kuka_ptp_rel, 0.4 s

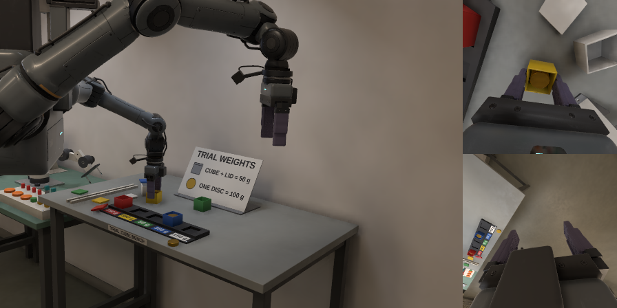R joints 133 6 -135 64 -78 54 136, 590 -152 420, 0 0 -100, 0 -100 0, 94. L joints 76 84 -104 74 -63 6 57, 346 667 36, 0 0 -100, 42 91 0, 53. Torso joints 479. Base. Camera 290 -1176 595, 19 96 -20, 98 -19 5

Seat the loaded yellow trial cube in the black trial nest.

L: PTP_REL {A1 0.41, A2 0.28, A3 0.33, A4 0.24, A5 -0.73, A6 -0.20, A7 -0.15}
L: GRIP(38.8)
